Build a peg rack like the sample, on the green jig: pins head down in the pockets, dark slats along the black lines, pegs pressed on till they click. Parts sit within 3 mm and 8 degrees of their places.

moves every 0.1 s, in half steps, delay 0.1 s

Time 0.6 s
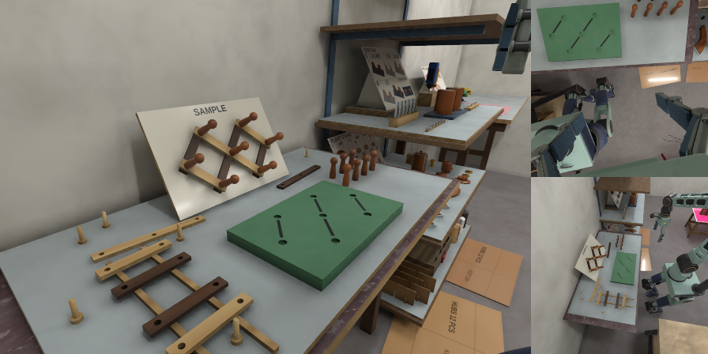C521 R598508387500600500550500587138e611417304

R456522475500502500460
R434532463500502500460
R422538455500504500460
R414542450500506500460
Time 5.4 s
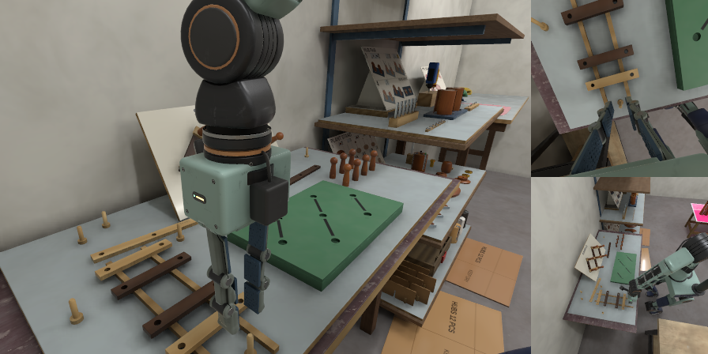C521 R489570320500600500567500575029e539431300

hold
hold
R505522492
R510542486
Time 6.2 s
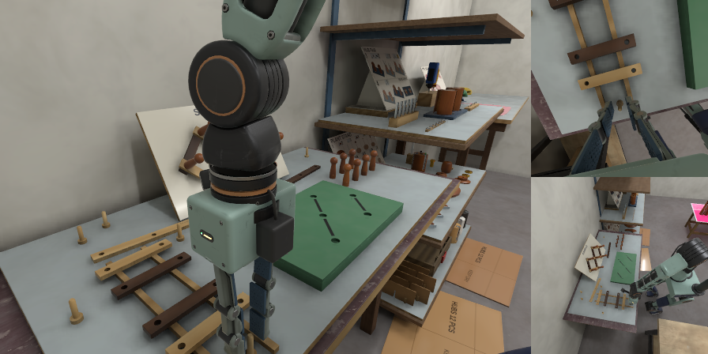C521 R491578318500600500567500575029e534434300

hold
hold
hold
R500500500500502500471
hold
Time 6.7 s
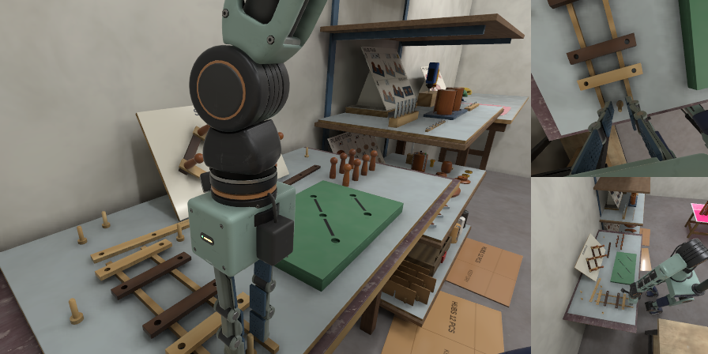C521 R491578318500600500567500575029e534435300

hold
hold
hold
hold
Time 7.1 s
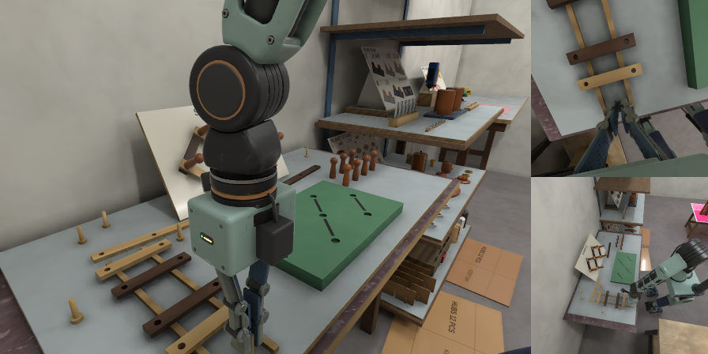C521 R491578318500600500567500574007e534435300

R501486502
R500460504
R505448523
R512450556
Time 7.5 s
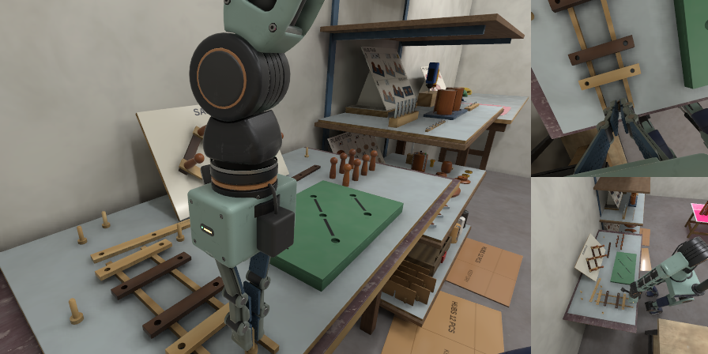C521 R491575319500600500567500574006e536432300

R518464585
R521478598e511492540
R521488598e501500539
R519494599e498502542
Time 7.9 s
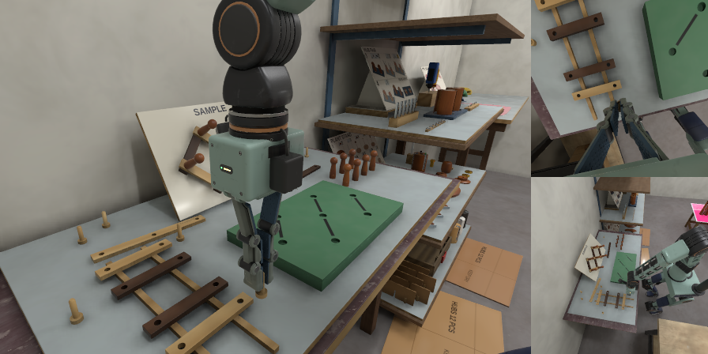C521 R494566334500600500567500574006e542428307

R522496599e495506545
R522498599e494508546
R520502596e491512546
R520508592e489516547
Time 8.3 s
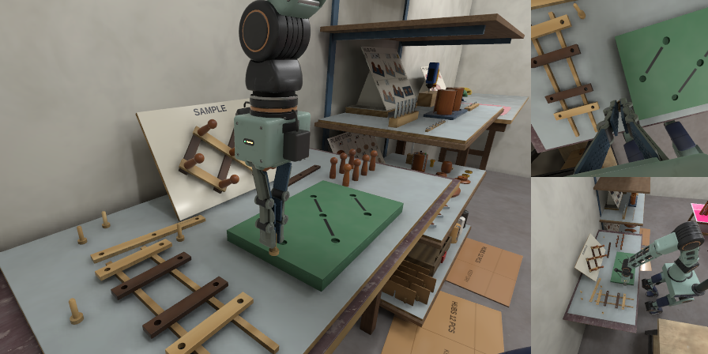C521 R499565356500600500567500574006e541429317

R517514572e488516541
R512522545e485516528
R503524520
R501518506
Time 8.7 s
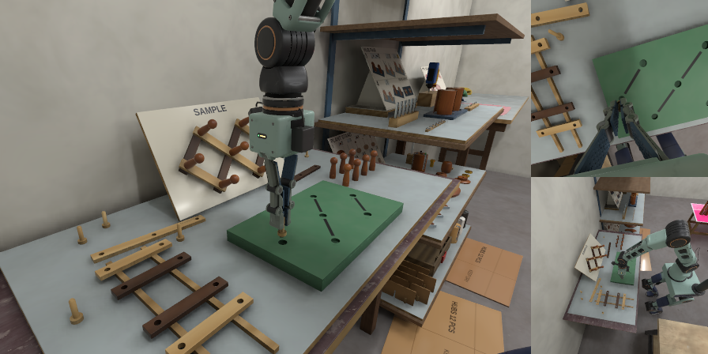C521 R503568371500600499567500574006e539433326

R500508500
R499504498
hold
R500502500
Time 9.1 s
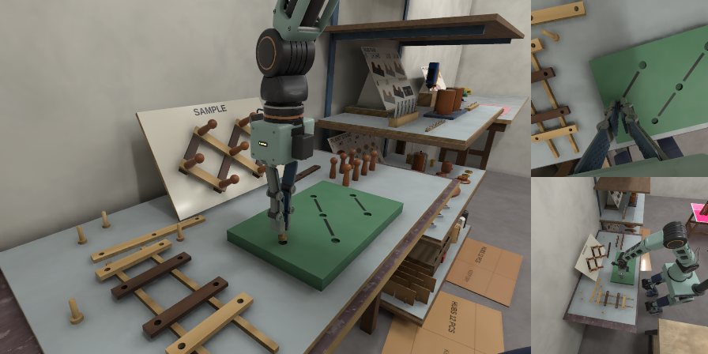C521 R503571372500600500567500574006e537434327

hold
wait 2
R502504499
R502508499
R502510499
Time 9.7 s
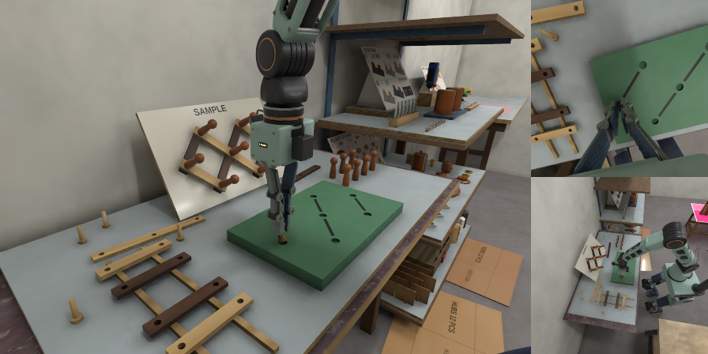C521 R503571372500600500567500574006e537434327

R501510502
R501508502
R500508500
hold
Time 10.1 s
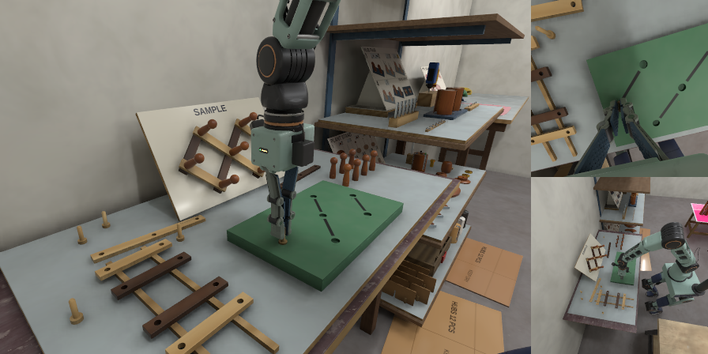C521 R503573372500600500567500574006e536435328

hold
R500502500500500500521
hold
hold
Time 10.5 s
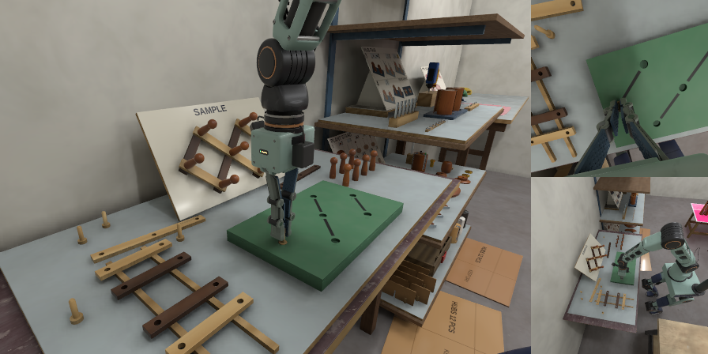C521 R503574372500600500567500574007e536436328

hold
hold
hold
R500494500
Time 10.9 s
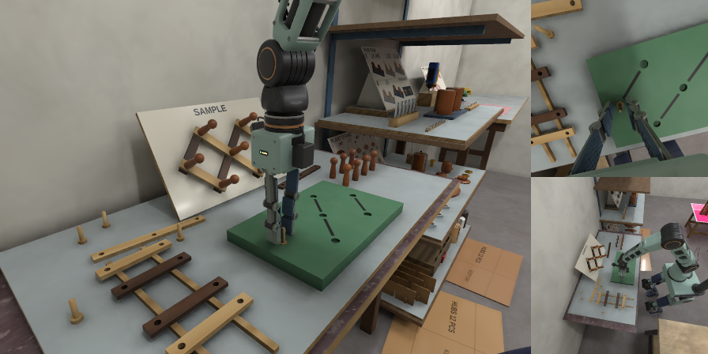C521 R503574372500600500567500574028e536436328

R500470500
R494444501
R468432509500508500500
R436440514500518500500
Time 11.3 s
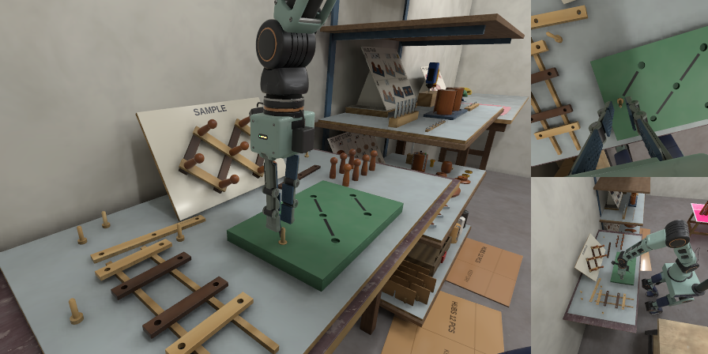C521 R502566372499600500568500574028e539433326

R411468520499526498500
R398494522499530498500
R392510523498532501500
R392516523501530502500
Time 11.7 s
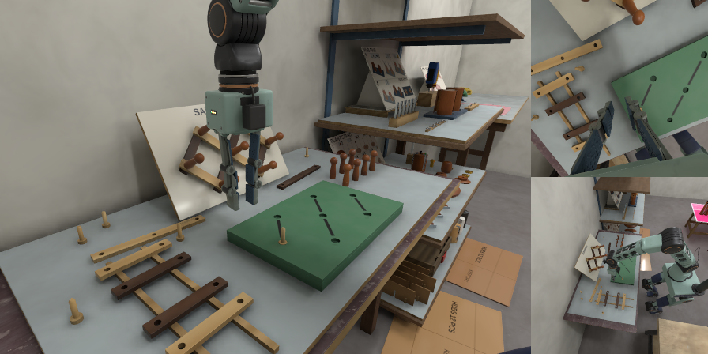C521 R483560377501600500581500559028e532437325

R393520525501532502500
R394526524499532503500
R410532521499526503500
R426536518501522502500
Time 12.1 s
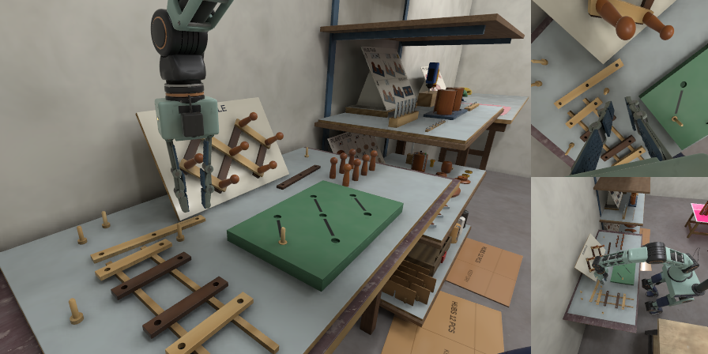C521 R460564382501600499592500539028e518453328

R459534509
R486530504
R499518503
hold
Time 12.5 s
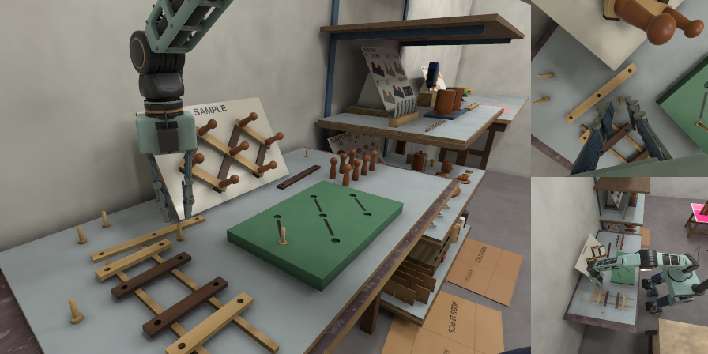C521 R453571384501600500595499532028e512465331

hold
hold
R500522500e492514498
R501542502500502500500
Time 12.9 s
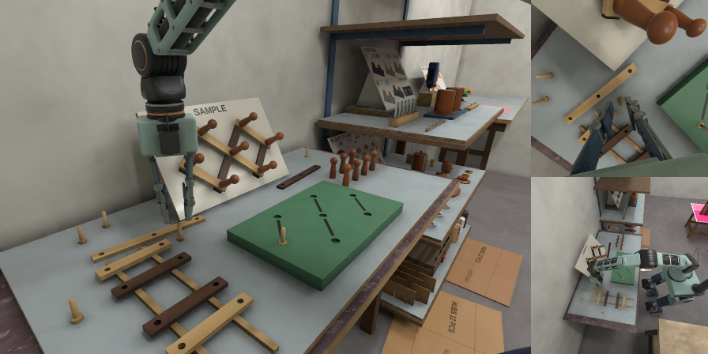C521 R453571384500600500595500532028e512465331

R501540502
R498520501
R498506501
hold
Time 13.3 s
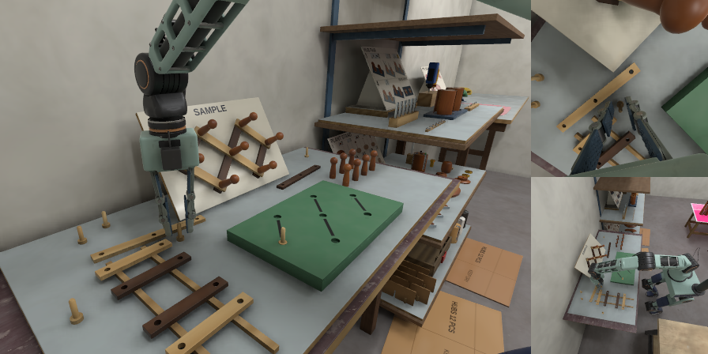C521 R452578384500600500595500531028e510469332

hold
hold
R500500500500500500472
hold
hold
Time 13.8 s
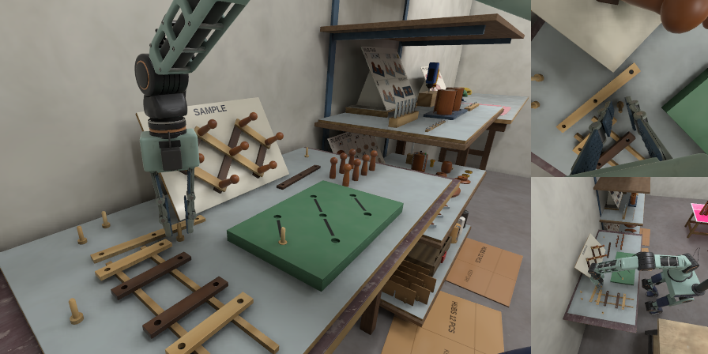C521 R453578384500600500595500531025e510469332

hold
hold
hold
R502496499
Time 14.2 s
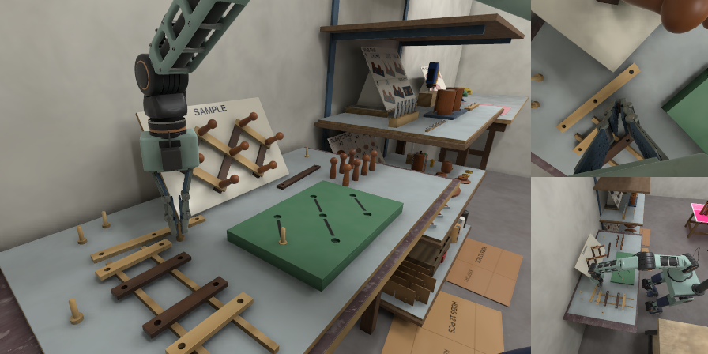C521 R453578384500600500595500531006e510469332

R506472499500498500500
R518444498500496500500
R551438494500490500500
R585452489500482500500
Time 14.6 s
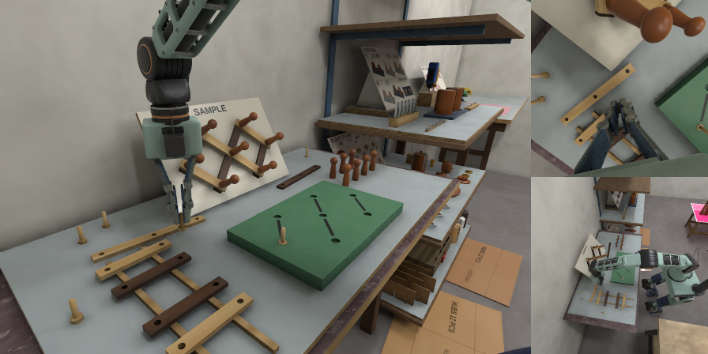C521 R456571384500600500594500533006e512464331

R606468485500478500500
R611478485499478498500
R614486485498478497500
R611488485498478497500
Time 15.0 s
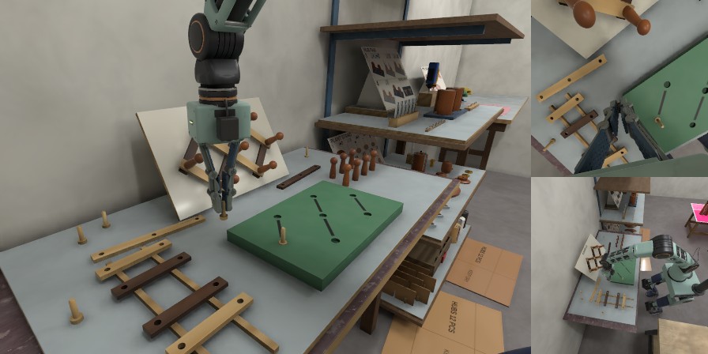C521 R478564381498600500588501548006e525445327

R613488484501478497500e557446490
R614488485501478497500e562450490
R614490485499478498500e563456496
R614494485499478498500
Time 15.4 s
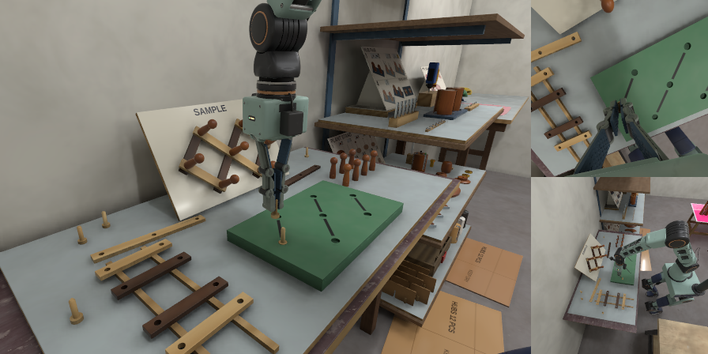C521 R503562377499600500579501562006e538433326

R609504486501478497500
R600518487500480496500
R570536491498486497500
R537544495499492498500
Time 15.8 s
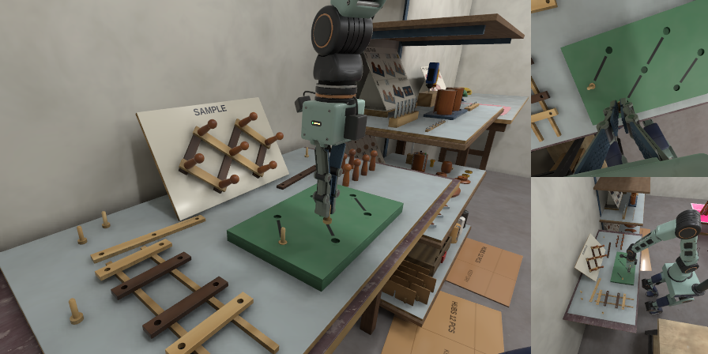C521 R525564374499600500568501573006e551426326

R513536499
R503520501
R500508500
hold
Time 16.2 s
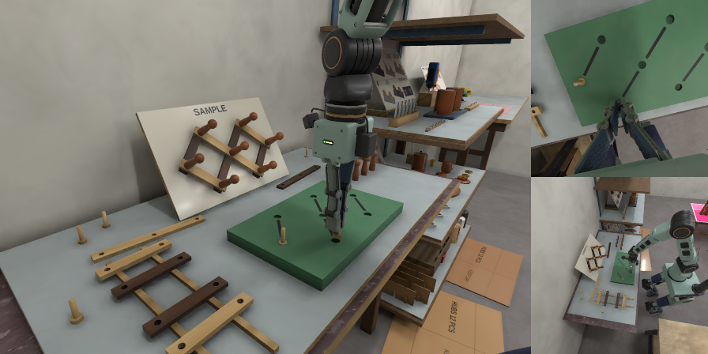C521 R528571373500600500566500575006e549428331

hold
hold
R497504499
R497508499
R497512499
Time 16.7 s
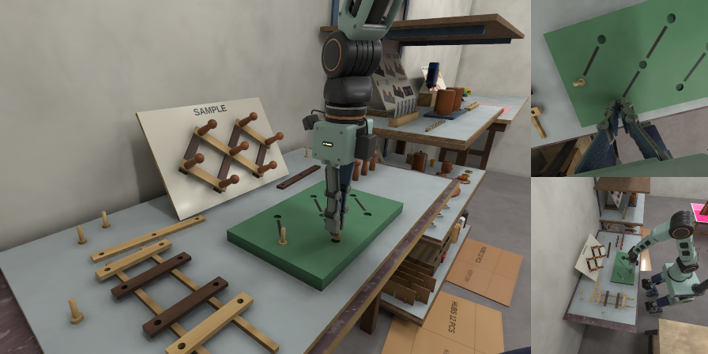C521 R527572373500600500566500575006e549428331

R498510501
R500510500
R500510500
hold
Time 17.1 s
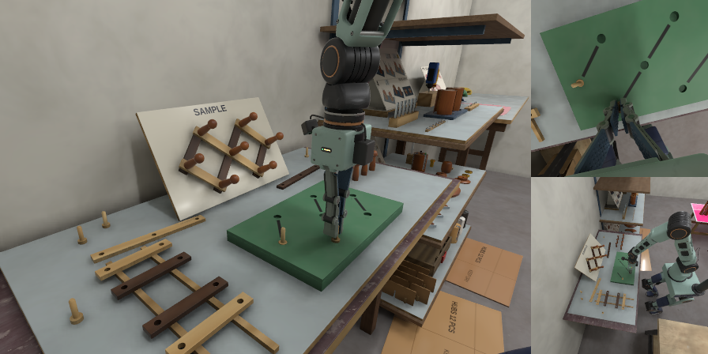C521 R527574373500600500566500575006e547429332

hold
hold
R500500500500500500521
hold
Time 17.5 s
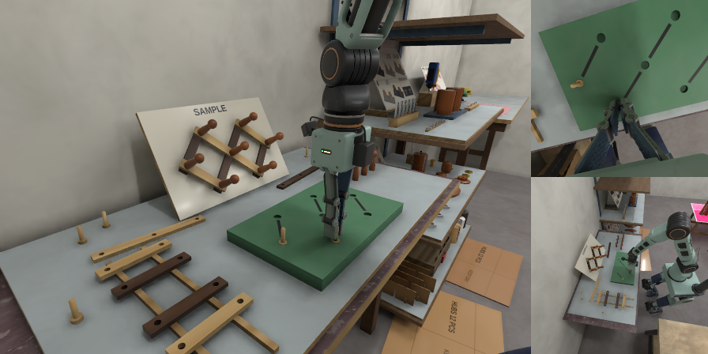C521 R527574373500600500566500575007e547430333

hold
hold
hold
hold
R500484500
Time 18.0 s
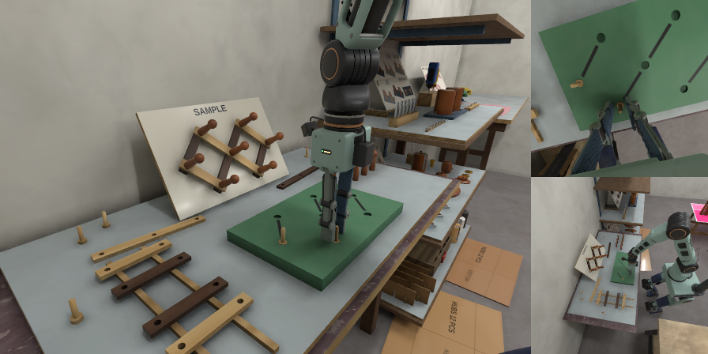C521 R527574373500600500566500575028e547430333

R500456500
R486436492
R461432482
R434446473
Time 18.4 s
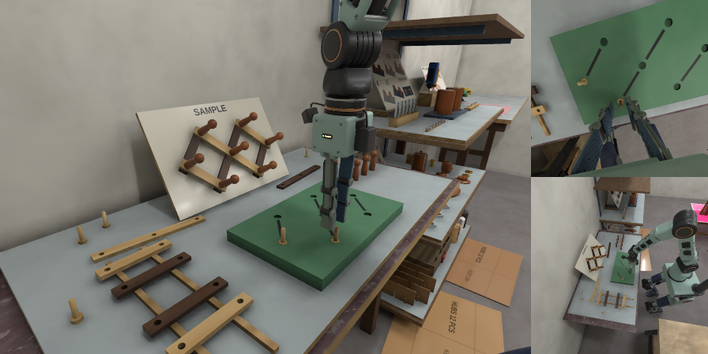C521 R526566373500600500566500575028e551426328

R416472463
R403492459
R401502458
R400506457
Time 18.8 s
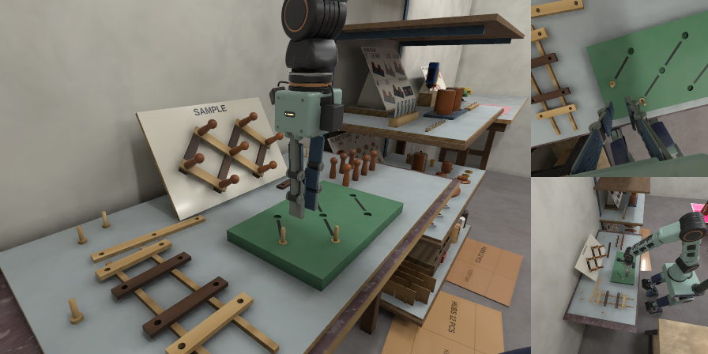C521 R510559366500600500566500575028e549426321

R402508457
R402510457
R401510456
R401508458e449536475
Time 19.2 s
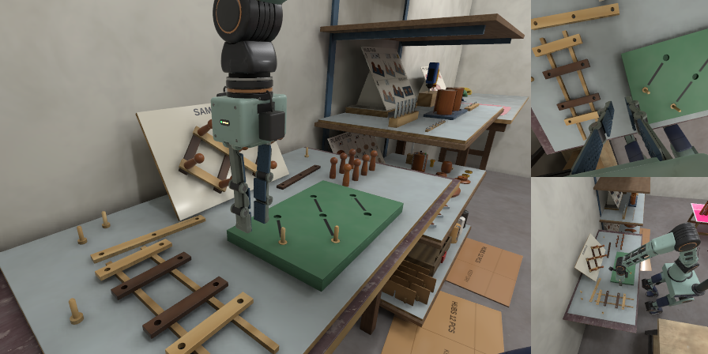C521 R488560357501600500567500575028e538432317

R401508458
R402508457
R402508457499500503500
R403508459
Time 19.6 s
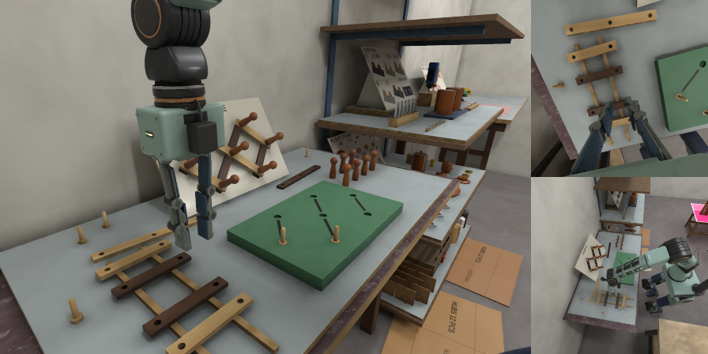C521 R467562348501600500567499575028e527441312

R402508457
R403510459
R403512459
R412520461
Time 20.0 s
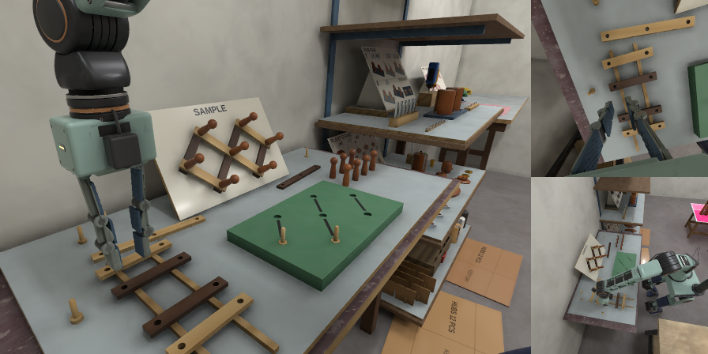C521 R446563339501600500567500574028e516453309

R428528467
R450530477
R476530492
R494522501
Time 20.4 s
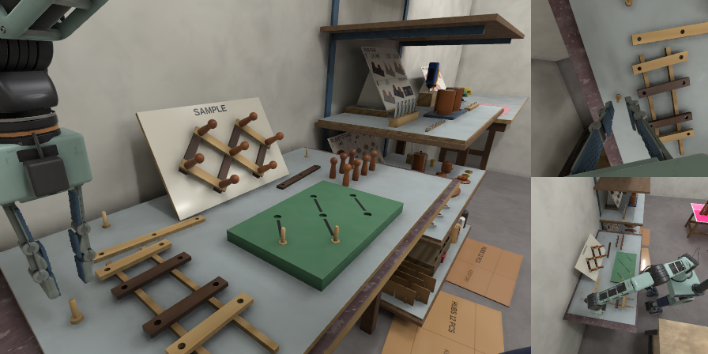C521 R430569332501600500567499575028e507468308

R499510503
hold
hold
R501520502
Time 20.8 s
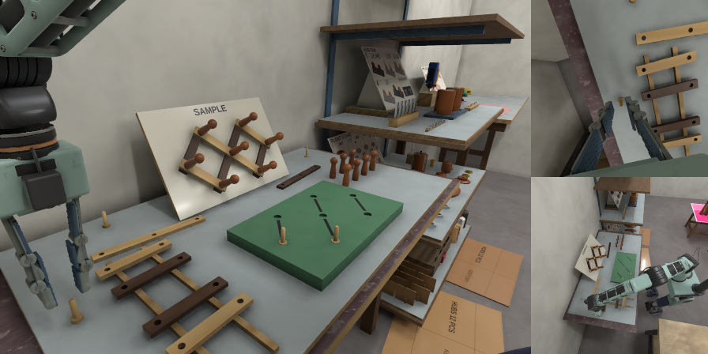C521 R429571332500600500567500574028e507469309

R502540503
R502538503
R503522501
hold
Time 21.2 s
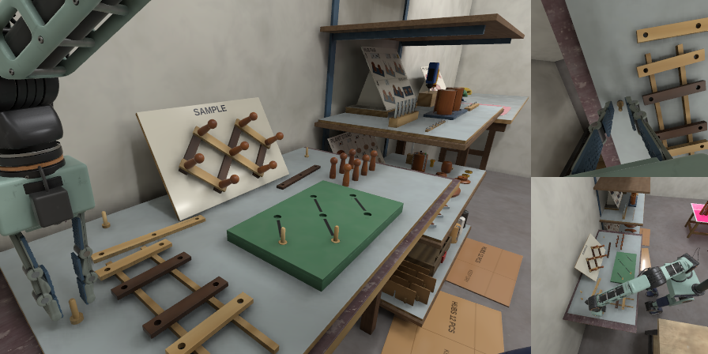C521 R429577333500600500567500574028e506472309

R500504500
hold
hold
hold
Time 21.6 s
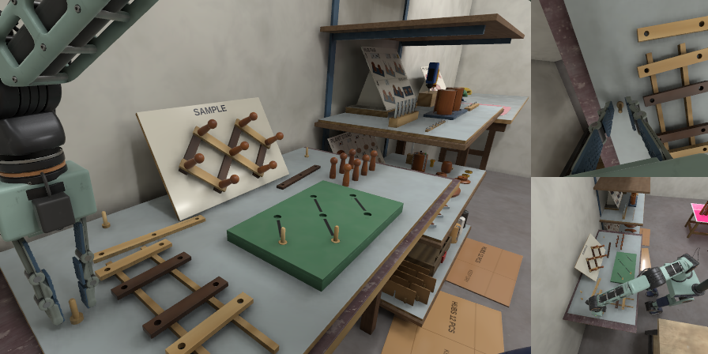C521 R429579333500600500567500575028e505472309

R500500500500500500472
hold
hold
hold
hold
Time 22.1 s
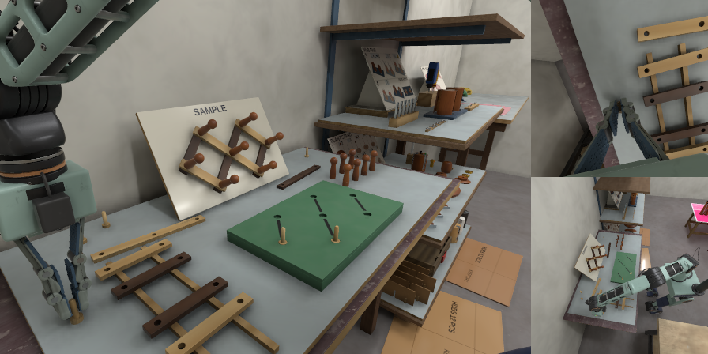C521 R429579333500600500567500574007e505472309

hold
R508488505
R521468511
R544454525
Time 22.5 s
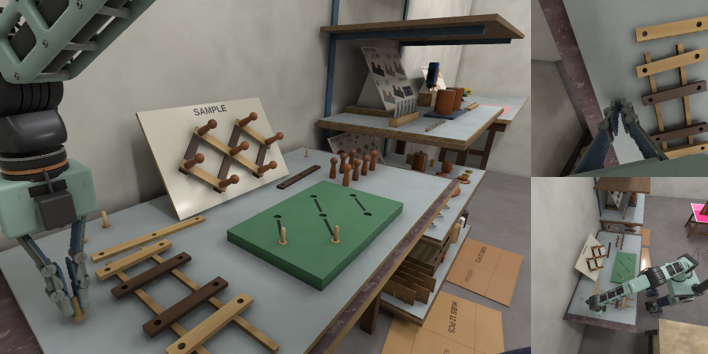C521 R430577334500600500567500574006e506471309

R569460539e536428501
R586470550
R591478551
R592484553
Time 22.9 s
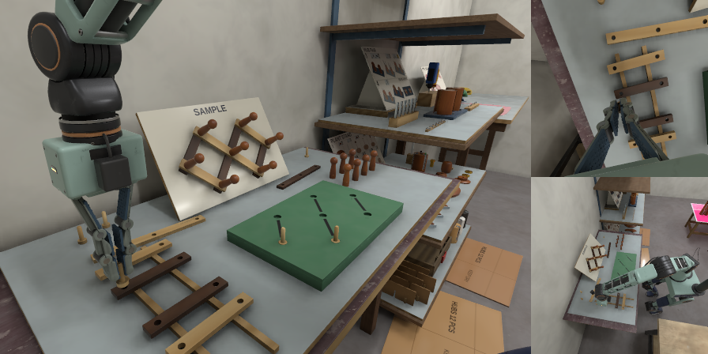C521 R446569342499600500567501575006e513456310

R593486555
R594486552
R593486550
R594486552
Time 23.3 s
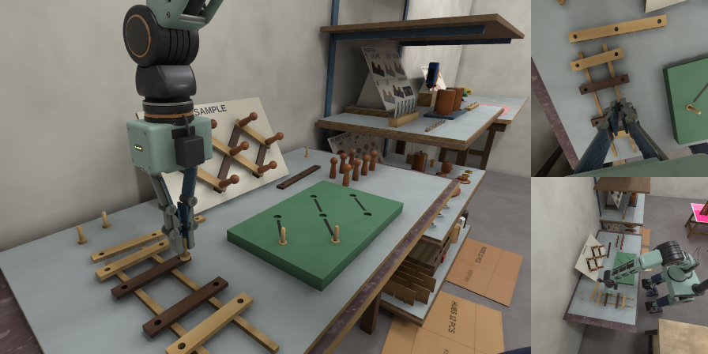C521 R466566353499600500566501575006e523444315

R592488553
R593488555
R595486554
R594486552
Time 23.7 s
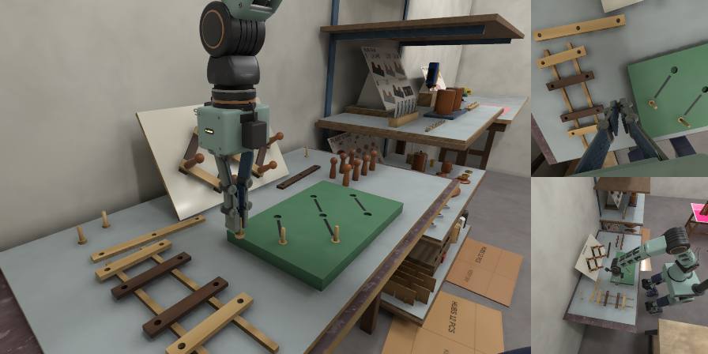C521 R486564364499600499566501575006e534435321

R594488552
R592488553
R594486552e538482516
R594486552
